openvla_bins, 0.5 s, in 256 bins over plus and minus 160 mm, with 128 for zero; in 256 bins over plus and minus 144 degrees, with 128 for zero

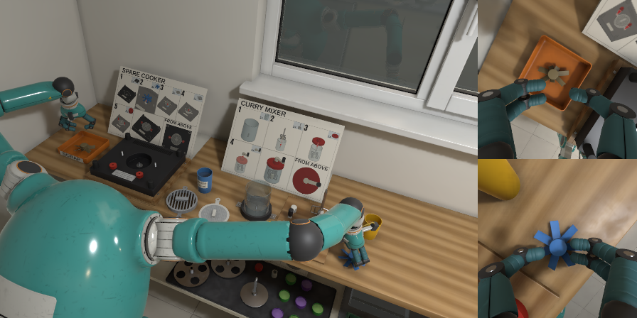R 372 309 1279, 23 70 67, 27 62 -74, 35, tips 0 -26 129, 12 26 131, -12 26 131. L -633 -122 1575, -7 56 83, 100 1 8, 31, tips 0 25 130, 12 -24 131, -12 -23 131. Base. Camera 1043, 6 -78 -63

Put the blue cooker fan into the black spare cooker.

128 135 134 128 128 128 55 128 133 129 128 124 128 128 124 128 128 128 128 128 128 128 64 128 128 128 128 128 128 128 128 128 128 128 128
